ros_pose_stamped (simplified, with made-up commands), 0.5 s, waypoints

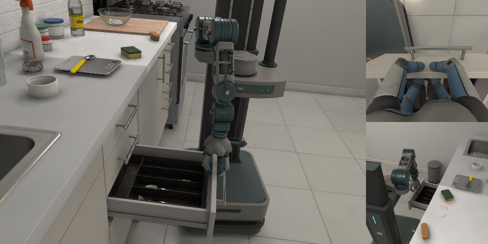R 386 -119 99, 0 0 -100, 61 -80 0, 24, tips 0 -21 157, 21 0 157, 0 23 157, -23 0 157. Camera 1378 -316 855, -88 5 -48, 2 100 6
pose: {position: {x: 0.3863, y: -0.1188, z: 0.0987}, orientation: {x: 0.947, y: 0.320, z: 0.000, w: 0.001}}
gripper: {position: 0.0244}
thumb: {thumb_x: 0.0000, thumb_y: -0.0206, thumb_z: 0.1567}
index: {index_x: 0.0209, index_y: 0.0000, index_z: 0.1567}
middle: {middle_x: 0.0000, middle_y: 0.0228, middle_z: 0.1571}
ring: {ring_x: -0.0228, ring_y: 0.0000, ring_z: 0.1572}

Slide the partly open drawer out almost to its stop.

pose: {position: {x: 0.3927, y: -0.0794, z: 0.0994}, orientation: {x: 0.947, y: 0.321, z: 0.001, w: 0.001}}
gripper: {position: 0.0087}
thumb: {thumb_x: 0.0000, thumb_y: 0.0025, thumb_z: 0.1436}
index: {index_x: -0.0112, index_y: 0.0000, index_z: 0.1356}
middle: {middle_x: -0.0010, middle_y: -0.0124, middle_z: 0.1340}
ring: {ring_x: 0.0133, ring_y: 0.0000, ring_z: 0.1342}
